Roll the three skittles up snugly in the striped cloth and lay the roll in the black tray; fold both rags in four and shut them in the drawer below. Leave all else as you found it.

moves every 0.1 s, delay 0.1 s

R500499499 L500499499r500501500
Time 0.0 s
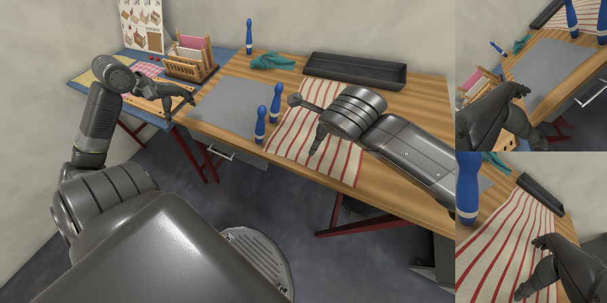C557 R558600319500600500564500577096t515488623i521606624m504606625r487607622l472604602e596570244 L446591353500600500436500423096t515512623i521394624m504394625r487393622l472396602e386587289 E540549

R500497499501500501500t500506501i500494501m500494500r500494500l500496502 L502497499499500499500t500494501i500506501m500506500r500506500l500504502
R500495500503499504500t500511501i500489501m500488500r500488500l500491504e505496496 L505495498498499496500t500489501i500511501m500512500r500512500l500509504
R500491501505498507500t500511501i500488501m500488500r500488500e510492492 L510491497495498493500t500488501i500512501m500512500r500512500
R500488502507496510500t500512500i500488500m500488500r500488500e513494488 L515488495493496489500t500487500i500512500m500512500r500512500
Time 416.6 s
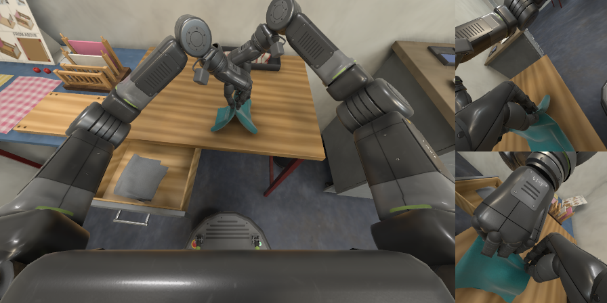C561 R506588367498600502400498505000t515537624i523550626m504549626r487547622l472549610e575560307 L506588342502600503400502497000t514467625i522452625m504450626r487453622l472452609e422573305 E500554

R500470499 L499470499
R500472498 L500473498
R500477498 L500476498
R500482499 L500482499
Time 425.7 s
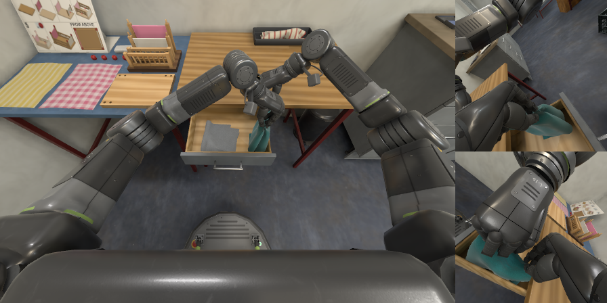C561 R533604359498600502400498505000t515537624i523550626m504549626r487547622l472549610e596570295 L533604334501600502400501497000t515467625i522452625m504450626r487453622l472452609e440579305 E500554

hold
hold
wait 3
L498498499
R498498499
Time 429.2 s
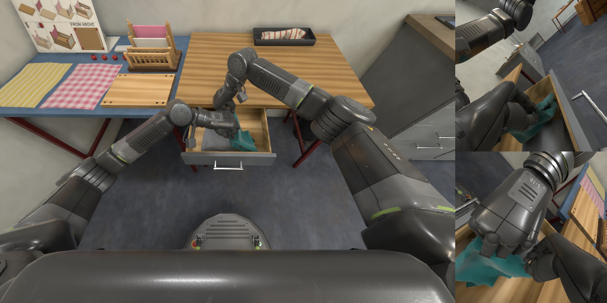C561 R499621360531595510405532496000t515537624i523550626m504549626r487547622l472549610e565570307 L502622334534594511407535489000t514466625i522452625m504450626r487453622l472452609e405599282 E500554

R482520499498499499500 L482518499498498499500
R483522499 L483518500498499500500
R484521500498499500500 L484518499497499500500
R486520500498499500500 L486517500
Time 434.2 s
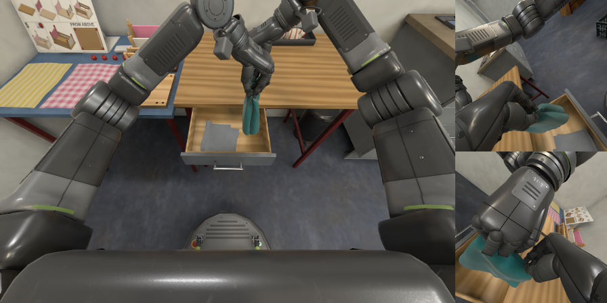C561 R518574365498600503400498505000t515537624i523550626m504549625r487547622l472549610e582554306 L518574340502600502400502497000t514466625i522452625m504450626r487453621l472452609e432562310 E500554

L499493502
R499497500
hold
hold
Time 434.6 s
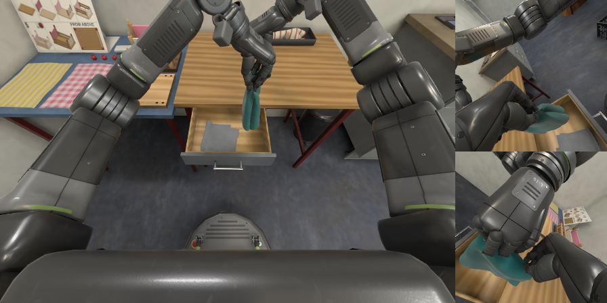C561 R518571367498600503400498505000t515537624i523550626m504549625r487547622l472549610e580551306 L518571342501600502400502497000t514466625i522452625m504450626r487453621l472452609e433559310 E500554

hold
hold
R498499499 L498499499
hold
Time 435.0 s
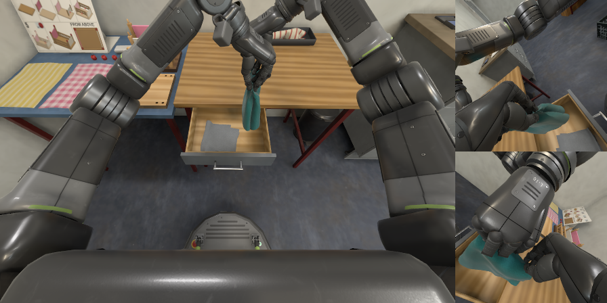C561 R518571367498600503400498505000t515537624i523550626m504549625r487547622l472549610e580551306 L518571342501600502400502497000t514466625i522452625m504450626r487453621l472452609e433559310 E500554

L498499498
R499499498
hold
hold
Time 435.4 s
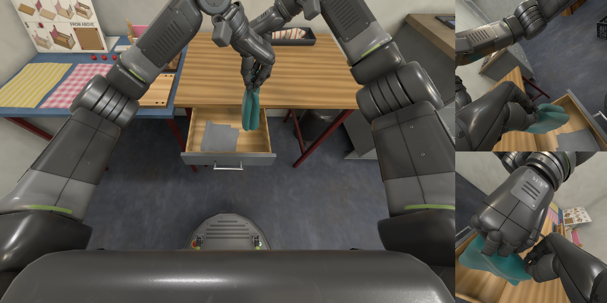C561 R517571367498600503400498505000t516537624i523550626m504549625r487547622l472549610e580551307 L517571341502600502400502497000t514466625i522452625m504450626r487453621l472452609e433559310 E500554

hold
hold
hold
hold
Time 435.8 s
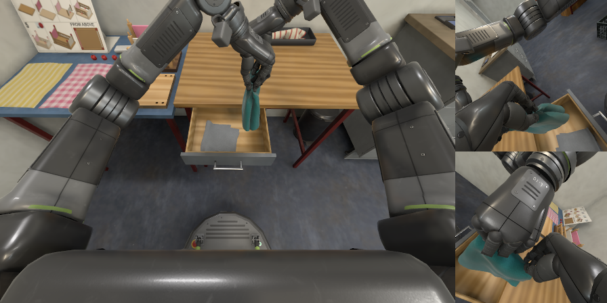C561 R517571367498600503400498505000t515537624i523550626m504549625r487547622l472549610e580552306 L517571341502600502400502497000t514466625i522452625m504450626r487453621l472452609e433559310 E500554

hold
hold
hold
hold
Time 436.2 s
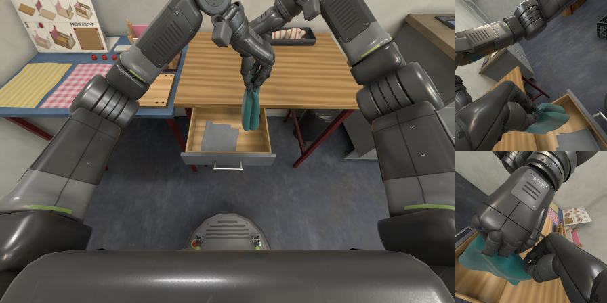C561 R517571367498600503400498505000t515537624i523550626m504549625r487547622l472549610e580552306 L517571341502600502400502497000t514466625i522452625m504450626r487453621l472452609e433559310 E500554

hold
hold
hold
B505499500
B515498500
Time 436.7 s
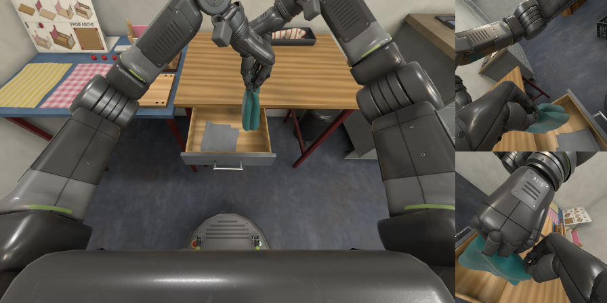C561 R517571367498600503400498505000t515537624i523550626m504549625r487547622l472549610e580552306 L517571341502600502400502497000t514466625i522452625m504450626r487453621l472452609e433559310 E500554

L500500501 B527496499
B538494499
B547493499
B552492499
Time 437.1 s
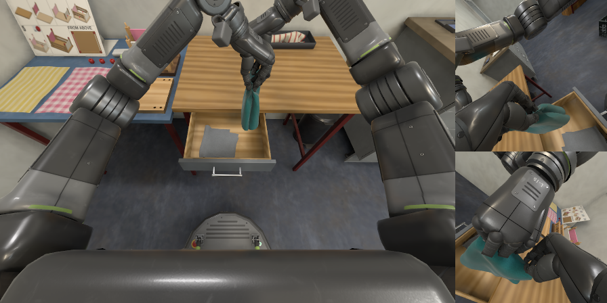C561 R517571367498600503400498505000t515537624i523550626m504549625r487547622l472549610e580552308 L517571342502600503400502497000t514466625i522452625m504450626r487453621l472452609e433560311 E500554

R500499500 B553492499
B550492499
B547493499
B538494499
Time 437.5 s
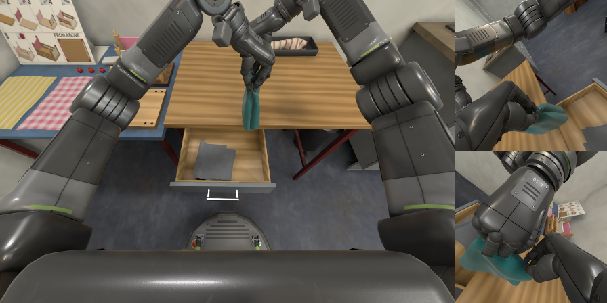C561 R517571367498600503400498505000t515537624i523550626m504549625r487547622l472549610e580551306 L517571341501600502400502497000t514466625i522452625m504450626r487453621l472452609e433559309 E500554

B529496499
B516497500
hold
hold
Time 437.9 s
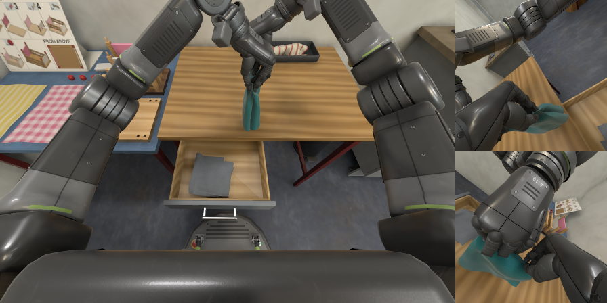C561 R517571366498600502400498505000t515537624i523550626m504549625r487547622l472549610e580551305 L517571340501600502400501497000t514466625i522452625m504450626r487453621l472452609e432559308 E500554

hold
hold
hold
hold
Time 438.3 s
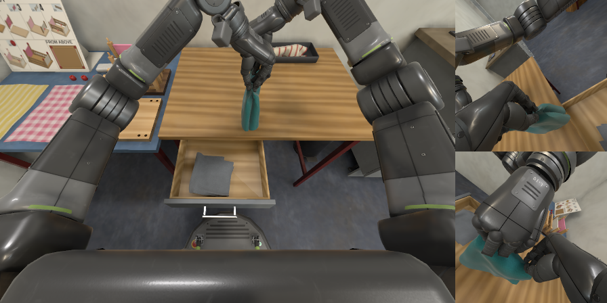C561 R518571367498600503400498505000t515537624i523550626m504549625r487547622l472549610e580552307 L517571342502600503400502497000t514466625i522452625m504450626r487453621l472452609e433559311 E500554

hold
hold
hold
hold
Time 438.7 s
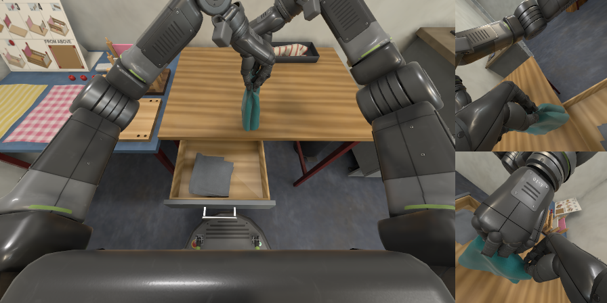C561 R517571367498600503400498505000t515537624i523550626m504549625r487547622l472549610e580552306 L517571341502600502400502497000t514466625i522452625m504450626r487453621l472452609e433559310 E500554

hold
hold
hold
hold
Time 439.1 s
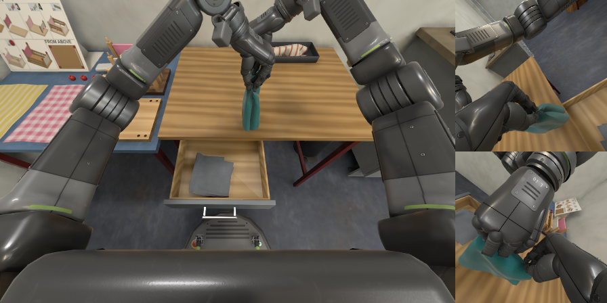C561 R517571367498600503400498505000t515537624i523550626m504549625r487547622l472549610e580552306 L517571342502600502400502497000t514466625i522452625m504450626r487453621l472452609e433559310 E500554

hold
hold
hold
hold
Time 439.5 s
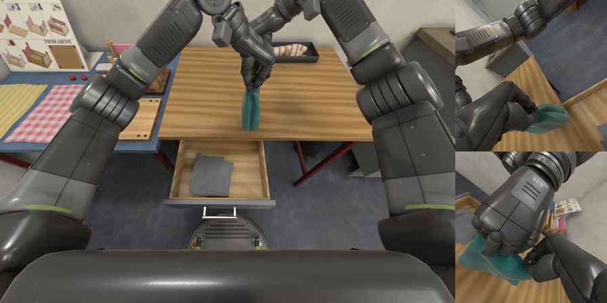C561 R517571367498600503400498505000t515537624i523550626m504549625r487547622l472549610e580552307 L517571342502600502400502497000t514466625i522452625m504450626r487453621l472452609e433559310 E500554

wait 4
R504499499499500500500 L503497500499500500500
R508499500498500500500 L508496501498500500500
R515500502496500500500 L515494503496500500500
R520500503495500500500 L520493504495500500500
R524501503494500500500 L524491506494500500500
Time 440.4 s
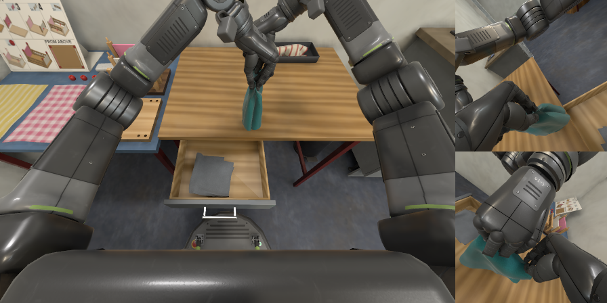C561 R520571367498600500400498505000t515537624i523550626m504549625r487547622l472549610e580551306 L520570342502600500400502497000t514466625i522452625m504450626r487453621l472452609e436558310 E500554

R526501504493500500500 L526490506494500500500
R526501504493500500500 L526490506493500500500e532479500
R525501504493500499500 L526490506493500500500e531474498
R526501504493500499500 L526490507493500500500e533471495
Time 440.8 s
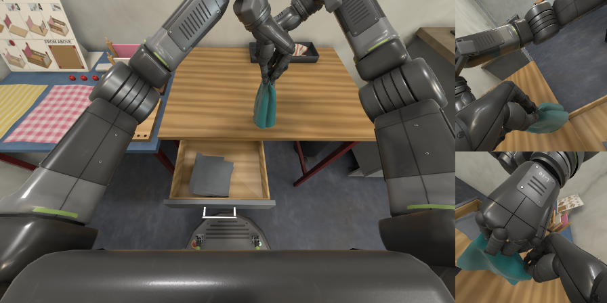C561 R530572369498600491400498506000t516537624i523550626m504549625r487547622l472549610e579550307 L530567344501600491400501497000t514466625i522452625m504450626r487453621l472452609e448552311 E500554

R525501503493500499500 L525490506494500499500e535472494
R523501502494500500500 L523491505495500499500e536473492
R519501502495500500500 L520492504495499500500e538476489
R514500501496500500500 L514493503496499500500e533481488
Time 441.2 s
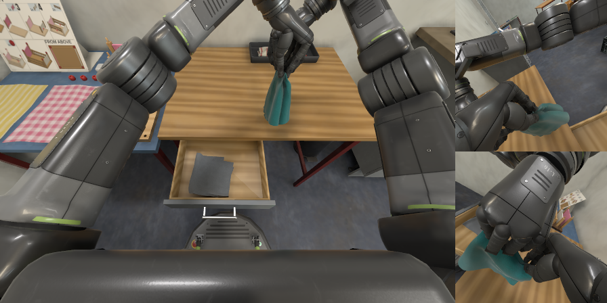C561 R540573370498598482400499506000t516537624i523550626m504549625r487547622l472549610e576546308 L540564347501598482400501497000t514466625i522452625m504450626r487453621l472452609e461541309 E500554

R509499500 L508495501e523487491
R504499499499500499500
R500499498 L500499499
hold
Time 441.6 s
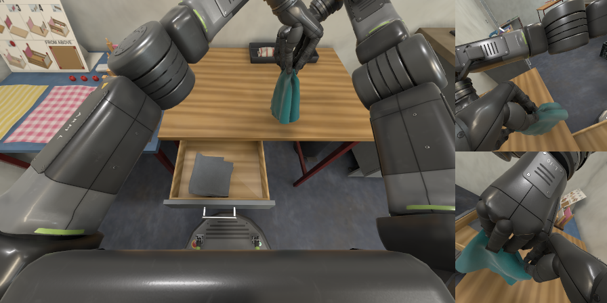C561 R545574371498598478400499506000t516537624i523550626m504549625r487547622l472549610e571542309 L544563348501598478400501497000t514466625i522452625m504450626r487453621l472452609e469536306 E500554

hold
hold
L498498498
hold
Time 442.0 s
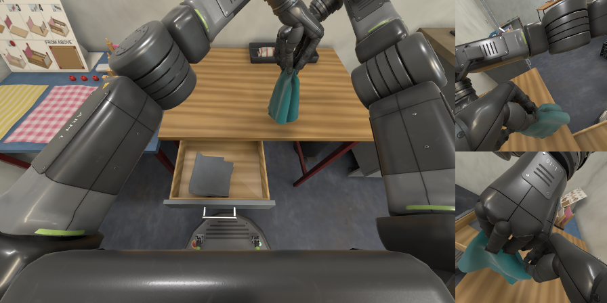C561 R545574371498598478400499506000t516537624i523550626m504549625r487547622l472549610e570541309 L545563348501598478400501497000t514466625i522452625m504450626r487453621l472452609e470536305 E500554

R498499496 L496498497
hold
hold
hold
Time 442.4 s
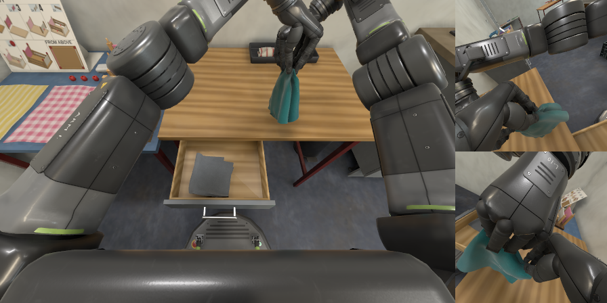C561 R545574371498598478400500506000t516537624i523550626m504549625r487547622l472549610e572542309 L544563348501598478400501497000t514466625i522452625m504450626r487453621l472452609e469536306 E500554

hold
hold
hold
hold
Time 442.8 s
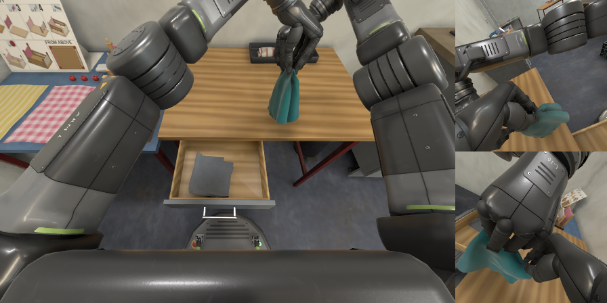C561 R544574371498598478400499506000t516537624i523550626m504549625r487547622l472549610e572542309 L544563348501598478400501497000t514466625i522452625m504450626r487453621l472452609e469536306 E500554

hold
hold
hold
hold
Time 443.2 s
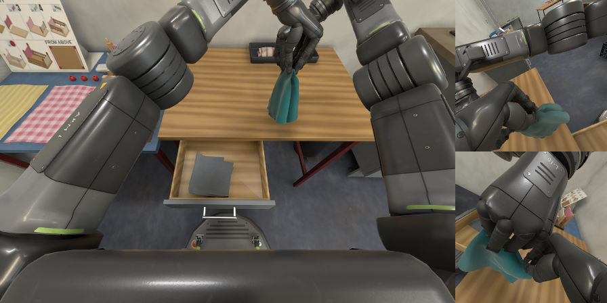C561 R544574371498598478400499506000t516537624i523550626m504549625r487547622l472549610e572542308 L544563348501598478400501497000t514466625i522452625m504450626r487453621l472452609e469536306 E500554

hold
hold
hold
hold
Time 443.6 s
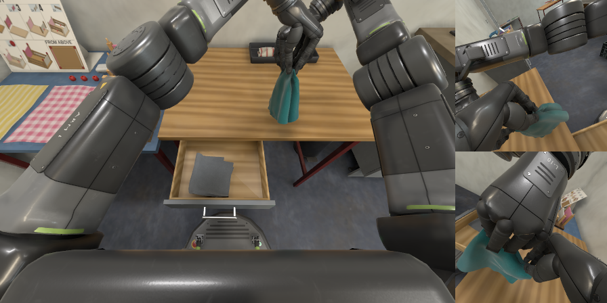C561 R544574371498598478400499506000t516537624i523550626m504549625r487547622l472549610e572542308 L544563348501598478400501497000t514466625i522452625m504450626r487453621l472452609e469536306 E500554

R498503498 L498503499500500499500
R498508498500500498500 L497508499500500498500
R496514499500499497500 L495515499500499497500e484510508
R494518499500499496500 L493519500500499496500e477512508
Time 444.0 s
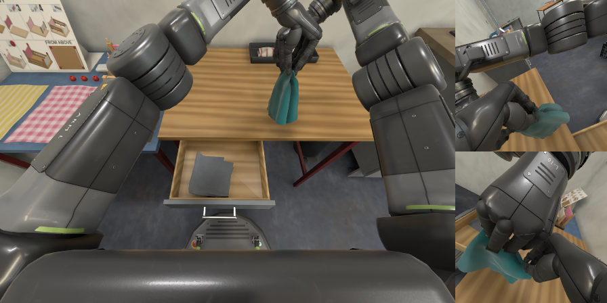C561 R544575371499598478400500506000t516537624i523550626m504549625r487547622l472549610e572543309 L544564348502598478400502497000t514466625i522452625m504450626r487453621l472452609e467538307 E500554

R490519499501499496500 L489521500500499496500e473515507
R488518499501499495500 L485520500501499495500
R484515499502499495500 L481518499501499495500
R478515499502499495500 L477517499501499495500
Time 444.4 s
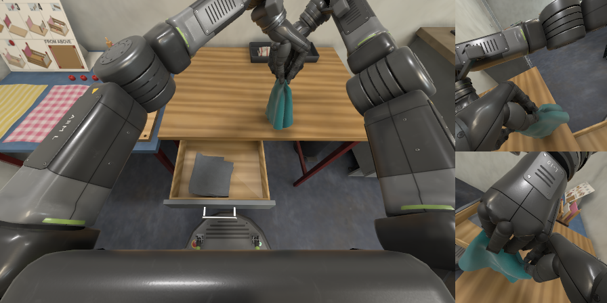C561 R542582371504598479400505504000t516537624i523550626m504549625r487547622l472549610e571547309 L541572348508597478400507495000t514466625i522452625m504450626r487453621l472452609e457543309 E500554

R475513500502499496500 L474516499501499495500
R474512500502499496500 L474515499502499495500
R475513500502499496500 L475516498502499495500
R477513499502499496500 L477516498502499496500
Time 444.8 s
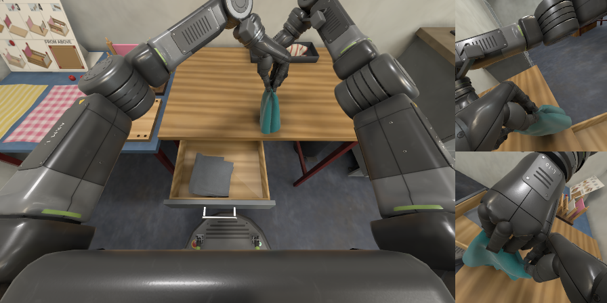C561 R534588372510598481401511503000t516537624i523550626m504549625r487547622l472549610e567550310 L533578349514597480401514494000t514466625i522452625m504450626r487453621l472452609e443551311 E500554

R478513499503499496500 L478517498502499496500
R478513498503499496500 L478517498503499496500
R478514498503499496500 L478517497503500496500
R478513498503499496500 L478517497503500497500e475515493
